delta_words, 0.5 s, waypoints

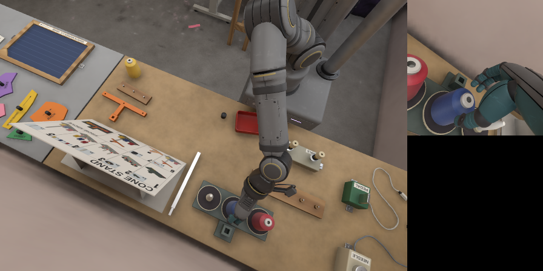R 140 644 11, 1 100 0, -59 0 -81, 53, tips 12 5 105, 18 70 105, 3 71 106. Base. Camera 761, 5 93 36, 100 -5 0

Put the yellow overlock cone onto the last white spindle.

R left 116 up 27 away 160 cw 22 open 14t501495500i500508500m500508500 B500500500
